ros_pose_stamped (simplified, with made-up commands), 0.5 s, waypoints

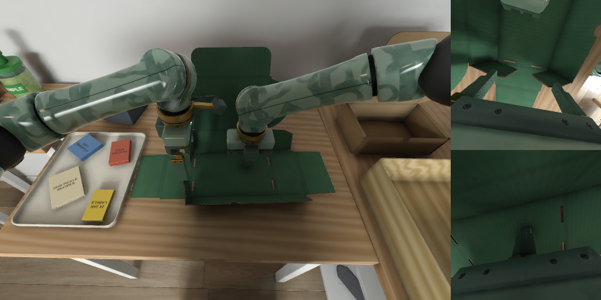R 498 -59 15, 0 1 -100, 2 -100 -1, 0. L 466 94 97, -3 0 -100, -100 -2 3, 109. Base. Head 0 52. Camera 169 0 491, 62 0 -78, 0 -100 0
right_pose: {position: {x: 0.4978, y: -0.0594, z: 0.0148}, orientation: {x: -1.000, y: -0.012, z: 0.000, w: 0.005}}
right_gripper: {position: 0.0000}
left_pose: {position: {x: 0.4662, y: 0.0945, z: 0.0971}, orientation: {x: 0.713, y: -0.701, z: -0.011, w: 0.012}}
left_gripper: {position: 0.1094}
base: {forward: 0.0000, left: 0.0000, turn_left: 0.000}
head: {pan: 0.000, tilt: 0.902}

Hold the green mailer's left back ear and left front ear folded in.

right_pose: {position: {x: 0.5011, y: -0.0614, z: 0.0016}, orientation: {x: -1.000, y: -0.011, z: -0.002, w: 0.003}}
left_pose: {position: {x: 0.4732, y: 0.0952, z: 0.0817}, orientation: {x: 0.713, y: -0.701, z: -0.017, w: 0.018}}
left_gripper: {position: 0.0766}
base: {forward: -0.0001, left: 0.0001, turn_left: 0.000}
head: {pan: -0.002, tilt: 0.902}
